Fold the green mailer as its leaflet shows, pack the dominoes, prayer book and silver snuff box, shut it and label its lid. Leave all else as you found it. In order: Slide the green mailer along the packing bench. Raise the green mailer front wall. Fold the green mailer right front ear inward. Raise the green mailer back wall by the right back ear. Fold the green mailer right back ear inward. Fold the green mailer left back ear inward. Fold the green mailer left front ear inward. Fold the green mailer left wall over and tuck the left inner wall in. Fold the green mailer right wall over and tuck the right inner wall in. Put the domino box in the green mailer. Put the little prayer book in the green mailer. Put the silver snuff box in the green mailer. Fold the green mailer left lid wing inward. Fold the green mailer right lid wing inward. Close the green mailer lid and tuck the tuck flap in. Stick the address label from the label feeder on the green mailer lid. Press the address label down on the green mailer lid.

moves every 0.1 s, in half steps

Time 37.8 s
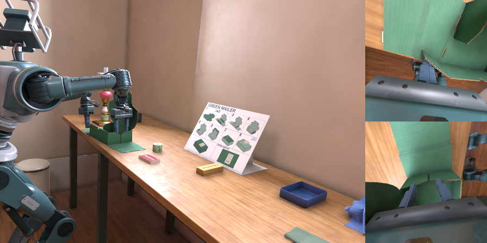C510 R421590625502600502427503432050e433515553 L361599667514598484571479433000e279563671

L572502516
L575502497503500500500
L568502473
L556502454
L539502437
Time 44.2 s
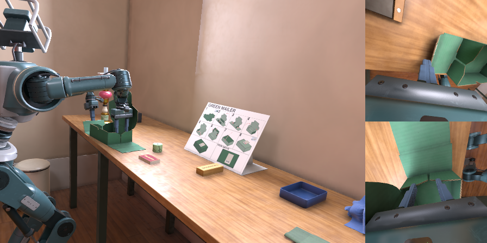C510 R421590625502600502427503432049e433515553 L359594693519596478564471429000e282557674

L509506494500502500540
L511510492500500500540e501498501
L511508489500500500540
L511502489500500500536
L513496487
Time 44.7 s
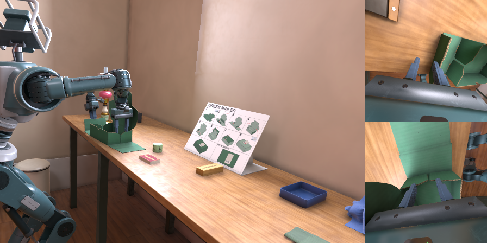C510 R421590625502600502427503432049e433515553 L360595691520596479564471428038e282557674

L514492486
L517484483
L519478482
L524472476
L527472471
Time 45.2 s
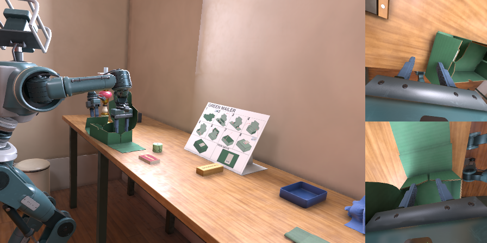C510 R421590625502600502427503432049e433515553 L364589686519596479564471428056e286556675

L534476464
L539484459
L542494457
L543502455
L542510454
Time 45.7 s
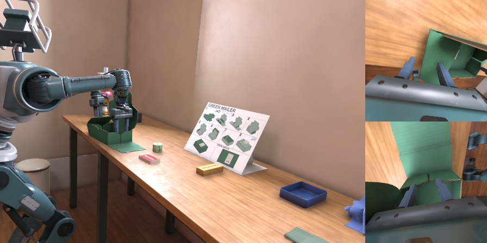C510 R421590625502600502427503432049e433515553 L374585675520596479564471428056e294557674

L542516454497500500500
L540528458494500497500
L536532462492502494500
L523524478
L510514490497500497500
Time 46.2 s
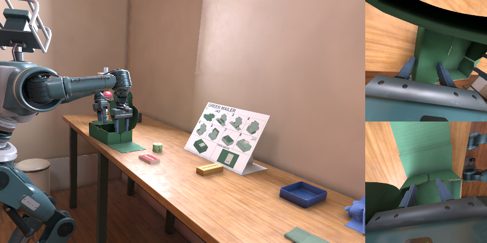C510 R421590625502600502427503432049e433515553 L383590665522594475562466429056e300561671

hold
hold
L501514507514500503480
L501522513527498505500
L500524517532494505500
